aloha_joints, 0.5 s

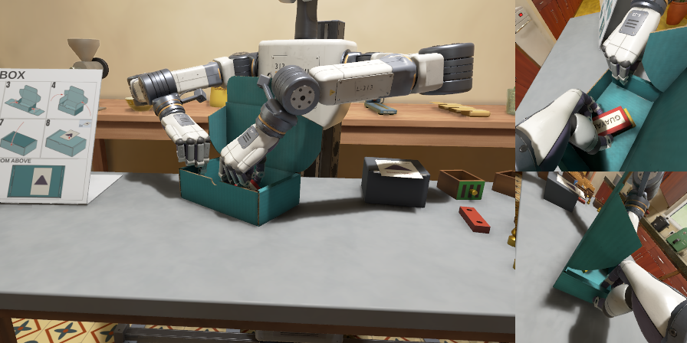R joints 77 35 -77 92 95 -55 -22, 574 -29 45, 3 10 -99, 29 95 11, 0, tips 15 35 124, 16 53 125, 7 45 63, -10 43 56, -22 41 51. L joints 94 38 -99 85 111 -55 8, 579 92 46, -37 -15 -92, -74 65 19, 28, tips 15 -16 124, 14 -73 126, 7 -45 63, -10 -43 56, -22 -41 51. Torso joints 579. Base. Camera 1151 444 287, -83 -46 -31, -49 87 1
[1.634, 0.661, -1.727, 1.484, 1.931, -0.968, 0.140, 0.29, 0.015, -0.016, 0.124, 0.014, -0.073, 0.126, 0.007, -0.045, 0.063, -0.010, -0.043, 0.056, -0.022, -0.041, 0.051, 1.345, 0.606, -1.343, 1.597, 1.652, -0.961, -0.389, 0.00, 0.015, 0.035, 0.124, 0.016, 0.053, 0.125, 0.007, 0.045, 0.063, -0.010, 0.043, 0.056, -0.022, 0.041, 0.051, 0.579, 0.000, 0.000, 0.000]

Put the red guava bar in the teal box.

[1.710, 0.653, -1.676, 1.375, 2.001, -1.090, 0.055, 0.45, 0.015, -0.007, 0.124, 0.014, -0.086, 0.126, 0.007, -0.043, 0.070, -0.010, -0.041, 0.062, -0.022, -0.039, 0.056, 1.340, 0.603, -1.347, 1.589, 1.652, -0.960, -0.395, 0.00, 0.021, 0.075, 0.102, 0.025, 0.013, 0.100, 0.007, 0.045, 0.063, -0.010, 0.043, 0.056, -0.021, 0.041, 0.051, 0.578, 0.000, 0.000, 0.000]
